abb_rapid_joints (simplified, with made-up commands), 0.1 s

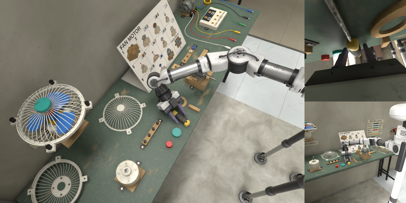R joints 13 83 -101 55 -53 104 55, 721 196 19, -70 15 -70, -22 -98 1, 47. Torso joints 631. Base. Camera 563 596 913, 31 -39 -87, -84 -53 -6
MoveAbsJ [13.1,82.7,-101.3,54.8,-52.6,104.1,55.4], v10, fine, tool0;
g_MoveTo 46.6;
Set_torso [631.0];
Set_base [0.0,0.0,0.0];

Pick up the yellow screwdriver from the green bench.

MoveAbsJ [19.3,88.3,-102.1,71.9,-59.0,92.7,62.9], v800, fine, tool0;
Set_base [0.0,0.2,0.0];
